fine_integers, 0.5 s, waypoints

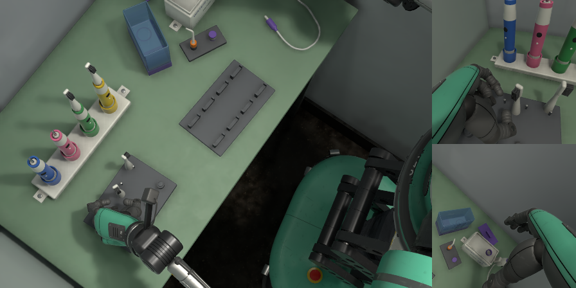R 575 -223 354, 0 0 -100, 100 0 0, 96, tips 15 -12 123, 21 106 124, 4 106 125, -13 107 122, -28 104 102. L 604 238 55, 24 -50 -83, -90 -43 0, 14, tips 17 -26 106, 17 -67 108, 6 -43 74, -10 -40 66, -22 -39 60. Base. Camera 344 348 1309, 9 -24 -97, -91 -42 2
57462,-22341,35386,-22194,-22212,20,9600,1494,-1203,12307,2111,10564,12424,395,10632,12533,-1255,10668,12163,-2813,10436,10223,60360,23770,5510,23170,-14630,7120,1381,1702,-2650,10628,1723,-6712,10758,607,-4348,7370,-1012,-4016,6603,-2154,-3888,5989,0,0,0

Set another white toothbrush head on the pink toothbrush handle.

57462,-22344,35377,-22193,-22211,20,9600,1492,-1200,12307,2112,10562,12425,393,10631,12533,-1256,10666,12164,-2814,10435,10224,60762,22727,4439,23685,-14101,7163,1367,1699,-2656,10627,1717,-6681,10754,579,-4317,7349,-1017,-4014,6556,-2129,-3892,5996,7,0,-2
